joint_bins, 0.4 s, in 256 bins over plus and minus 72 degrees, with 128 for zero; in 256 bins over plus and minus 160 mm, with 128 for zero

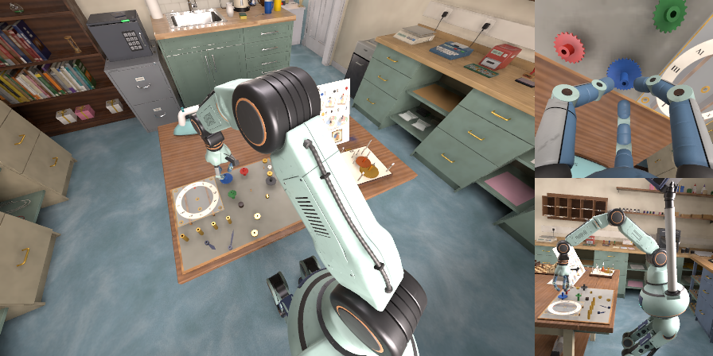R joints -17 37 83 -4 51 -72, 531 163 80, 0 -1 -100, -2 100 -1, 29, tips 0 -22 147, 20 11 146, -19 11 146. Torso joints 222. Base. Head -24 55. Camera 41 180 679, 52 -23 -82, -41 -91 0

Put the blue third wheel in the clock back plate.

128 131 130 128 123 128 27 128 135 128 123 125 128 133 125 128 128 128 128 128 128 128
